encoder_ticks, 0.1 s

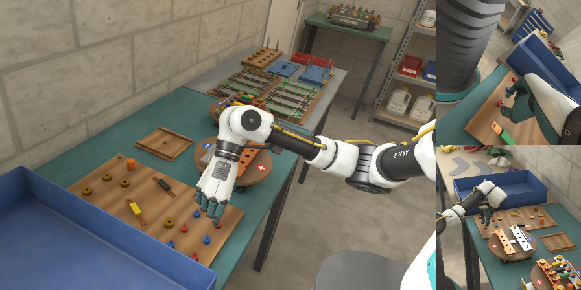R joints 2 45 114 83 -94 -65, 348 -291 38, 0 0 -100, 1 100 0, 11, tips 15 28 124, 16 65 126, 6 43 74, -10 40 66, -21 39 60. Torso joints 396. Base. Camera 252 235 598, 19 -81 -56, -95 -30 12
2073,2561,3345,2994,976,1309,11,15,28,124,16,65,126,6,43,74,-10,40,66,-21,39,60,396,0,0,2048

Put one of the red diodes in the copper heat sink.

2071,2558,3342,2990,976,1305,11,15,29,123,15,66,126,6,43,74,-10,40,66,-21,39,60,396,0,0,2048
